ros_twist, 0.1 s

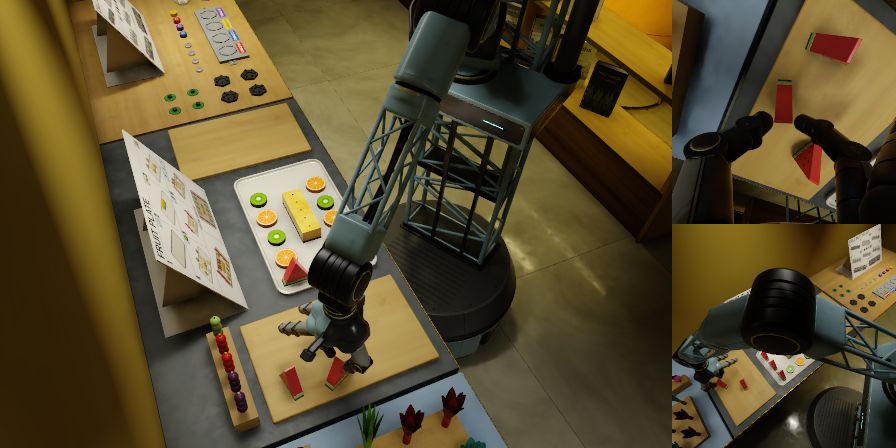R 805 176 99, 0 0 -100, -5 -100 0, 24, tips 0 -25 176, 30 124 157, 0 22 179, -30 125 157. Base. Camera 1249 510 1129, -52 -40 -75, -61 79 0

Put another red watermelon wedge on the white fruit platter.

twist: {linear: {x: -0.003, y: -0.004, z: -0.061}, angular: {x: 0.00, y: 0.00, z: 0.00}}
gripper: {position: 0.004}
thumb: {thumb_x: 0.000, thumb_y: 0.021, thumb_z: 0.000}
index: {index_x: 0.000, index_y: 0.000, index_z: 0.000}
middle: {middle_x: 0.000, middle_y: -0.022, middle_z: 0.000}
ring: {ring_x: 0.000, ring_y: 0.000, ring_z: 0.000}
cmd_vel: {linear: {x: 0.000, y: 0.000}, angular: {z: 0.00}}
